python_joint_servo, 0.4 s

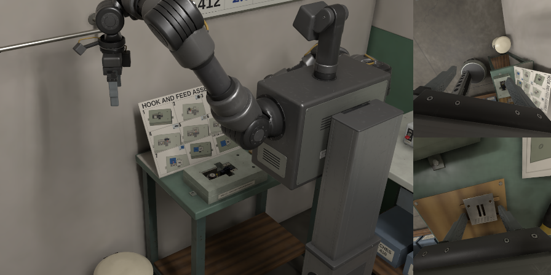R joints 82 30 -118 93 -58 -9 64, 498 -250 19, 0 0 -100, 100 -2 0, 70. L joints 3 147 3 107 -73 55 -5, 344 495 548, 0 0 -100, 86 -51 0, 110. Torso joints 818. Base. Camera -824 1043 1169, 69 -51 -52, -58 -81 2
right.servo_j([1.426, 0.516, -2.068, 1.619, -1.009, -0.157, 1.113])
right.gripper.move(0.070)
left.servo_j([0.048, 2.560, 0.050, 1.861, -1.279, 0.964, -0.087])
left.gripper.move(0.110)
torso.move(0.818)
base.move(0.000, 0.000, 0.000)

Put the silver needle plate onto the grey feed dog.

right.servo_j([1.425, 0.515, -2.068, 1.618, -1.008, -0.157, 1.112])
right.gripper.move(0.066)
